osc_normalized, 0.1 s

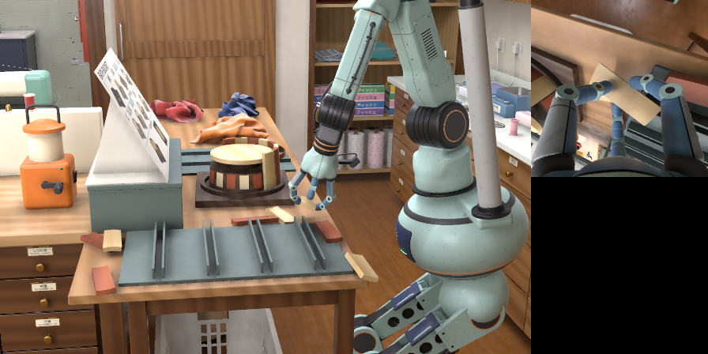R 293 95 55, 20 -28 -94, 24 94 -23, 33, tips 0 -20 144, 24 10 145, -25 10 145. Base. Camera 464 1737 633, -4 -95 -30, -100 4 0

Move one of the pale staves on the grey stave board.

[0.072, 0.015, 0.042, -0.009, 0.016, 0.000, 0.75, 0.000, 0.000, 0.000, 0.000, 0.000, 0.000, 0.000, 0.000, 0.000, 0.000, 0.000, 0.000]
